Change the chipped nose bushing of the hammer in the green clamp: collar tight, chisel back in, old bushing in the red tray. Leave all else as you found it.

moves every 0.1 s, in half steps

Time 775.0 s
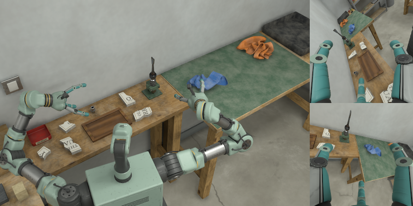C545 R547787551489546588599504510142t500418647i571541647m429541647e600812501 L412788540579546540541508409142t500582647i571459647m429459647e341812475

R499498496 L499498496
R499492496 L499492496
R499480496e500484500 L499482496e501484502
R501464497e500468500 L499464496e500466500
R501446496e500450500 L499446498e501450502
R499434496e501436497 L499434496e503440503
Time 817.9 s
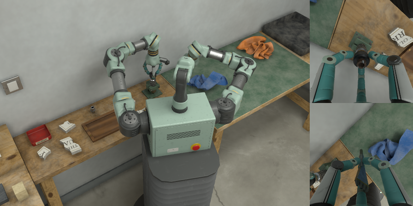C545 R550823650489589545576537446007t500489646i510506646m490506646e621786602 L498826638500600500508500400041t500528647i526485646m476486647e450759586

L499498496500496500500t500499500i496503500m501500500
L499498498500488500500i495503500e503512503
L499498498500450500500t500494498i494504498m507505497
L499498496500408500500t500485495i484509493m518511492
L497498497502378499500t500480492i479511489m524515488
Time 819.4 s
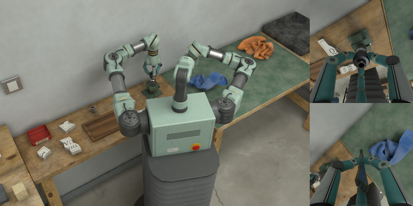C545 R550823650489589545576537446007t500489646i510506646m490506646e621786602 L498826638500600500572500570035t500525646i522487646m478487646e448766588

L499496496500358500500
L499496496500358500500
L499496496500358500500
L499496496500358500500
L499496496500358500500
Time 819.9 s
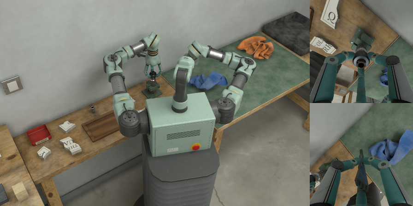C545 R550823650489589545576536446007t500489646i510506646m490506646e621786602 L498826638500600500488500599035t500525646i522487646m478487646e447770588

L499496496500358500500e506528506
L499496496500358500500
L499496496500358500500
L499494496500358500500
L499494496500358500500
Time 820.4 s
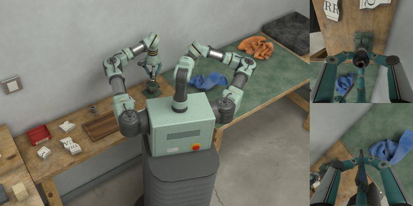C545 R550823650489589545576537446007t500489646i510506646m490506646e621786602 L498826638500600500405500531035t500525646i522487646m478487646e447775589

L499494496500358500500m528520482
L499492498500358500500
L499492498500358500500e512530505
L499492498500358500500
L499492496500366500500
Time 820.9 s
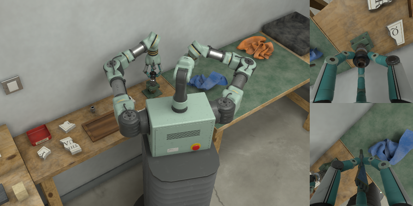C545 R550823650489589545576536446007t500489646i510506646m490506646e621786602 L498826638500600500418500443035t500525646i522487646m478487647e448780589

L499492496500404500500
L499492496500448500500
hold
hold
hold
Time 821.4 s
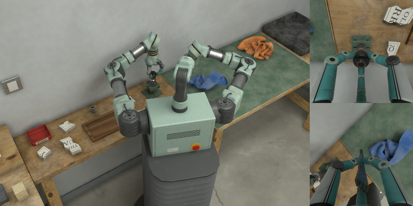C545 R550823650489589545576537446007t500489646i510506646m490506646e621786602 L498826638500600500458500409035t500525646i522487646m478487647e449783589

hold
Lt500487495i485509493m515511493
Rm515491491 L499492498500502500500t500499500i499500500m501500500
L499492498500504500500t500501500i501499500m499499500
L499494496500512500500t500502500i502499500m498499500
L499496496500546500500t500503499i503498499m498499499
L499500496500584500500t500505499i505497499m495497499
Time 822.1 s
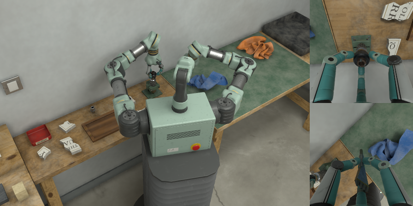C545 R550823650489589545576537446007t500489646i510506646m490506646e621786602 L498825638500600500445500417043t500530647i525485647m475486647e449781589

L497500497500612500500i504498500
L497500497500624500500t500502500m497498500
L497500497500628500500
L499500496500628500500
L499500496500628500500
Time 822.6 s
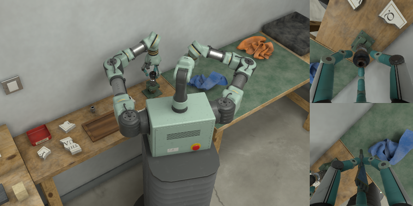C545 R550823650489589545576537446007t500489646i510506646m490506646e621786602 L498826638500600500400500491050t500533646i528483647m471483646e448776589

L499498496499630498500e504486501
L499498496499630498500
L497498497500630500500
L497498497500630500500
L497498497500630500500
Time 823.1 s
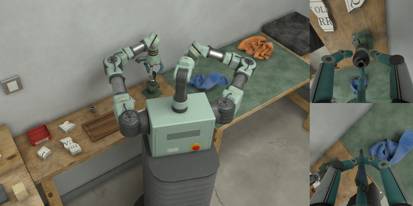C545 R550823650489589545576537446007t500489646i510506646m490506646e621786602 L498826638500600500434500575050t500533646i528483647m471483646e448772588

L499496496500630500500
L499498496500628500500
L499496496502628499500
L499498496502630499500
L497496497500630500500
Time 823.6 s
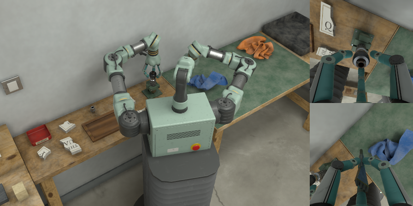C545 R550823650489589545576537446007t500489646i510506646m490506646e621786602 L498826638500600500522500598050t500533646i528483647m471483646e448768588

L497496497500622500500
L499496496500588500500
L499498496
hold
hold
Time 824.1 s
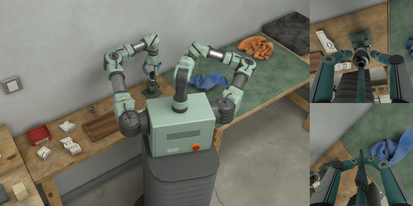C545 R550823650489589545576537446007t500489646i510506646m490506646e621786602 L498826638500600500564500577050t500533646i528483647m471483646e448765587

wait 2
Lt500496500i496503500m504503500
L499498496500498500500
L499498496500496500500t500496500i495503500m504503500
Lt500496500i495503500m504502500
L497496497500496500500t500496500i495503500m504502500
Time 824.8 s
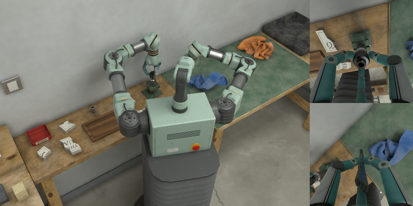C545 R550823650489589545576537446007t500489646i510506646m490506646e621786602 L498826638500600500563500578040t500528646i524486647m476486647e448765587

L499496496499490498500t500498500i500500499m501500500e503510503
L499496496499456498500t500492497i488506495m511506495
L499498496500416500500t500483493i477513488m522513489
L497498497500388500500t500477489i469517481m529517482
L499496496500376500500t500484493i476512488m521513489
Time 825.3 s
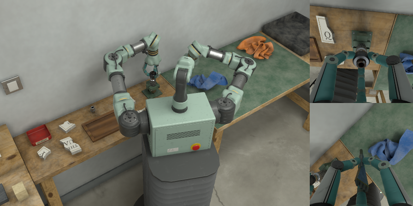C545 R550823650489589545576537446007t500489646i510506646m490506646e621786602 L498826638500600500530500596035t500526646i523488646m478487646e448767588

L499496496500372500500t500485494i478510489m519512490e501526504
L499496496500370500500
L499496496500370500500t500483492i475512487m522513488
L499496496500370500500t500480491i472513485m525515486
L499496496500370500500t500478489i470515482m527516483
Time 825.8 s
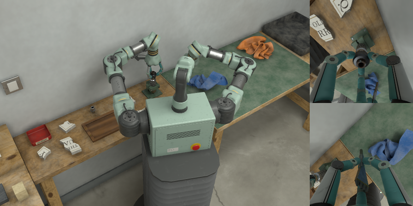C545 R550823650489589545576537446007t500489646i510506646m490506646e621786602 L498826638500600500441500581035t500526646i523488646m478487646e447772588

L499496496500370500500
L499496496500370500500t500479490
L499494496500372500500
L499494496500372500500t500481492i473513485m525514486
L499494496500370500500t500479490i470515483m528516484e508528504
